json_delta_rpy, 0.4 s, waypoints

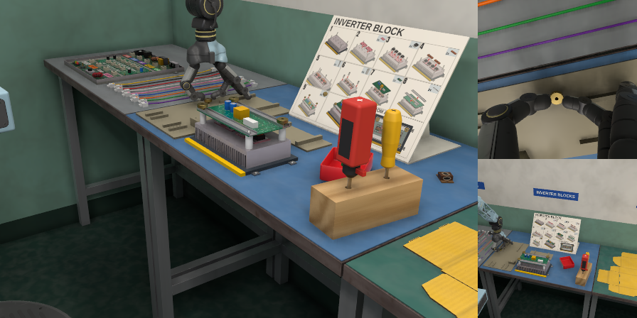R 780 73 14, 1 -1 -100, 94 -35 1, 17, tips 0 -22 158, 30 115 166, 0 18 160, -30 116 164. Base. Camera -87 -1140 457, 58 71 -40, 78 -63 0

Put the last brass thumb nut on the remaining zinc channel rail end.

{"arm": {"position": {"x": -4.3, "y": -8.6, "z": 23.6}, "grip": 0.02, "thumb": {"thumb_x": 0.0, "thumb_y": 5.4, "thumb_z": -2.0}, "index": {"index_x": 0.0, "index_y": -5.3, "index_z": 3.3}, "middle": {"middle_x": 0.0, "middle_y": -7.7, "middle_z": -2.5}, "ring": {"ring_x": 0.0, "ring_y": -11.6, "ring_z": 7.5}}, "base": {"forward": 0.1, "left": 0.0, "turn_left": 0.0}}
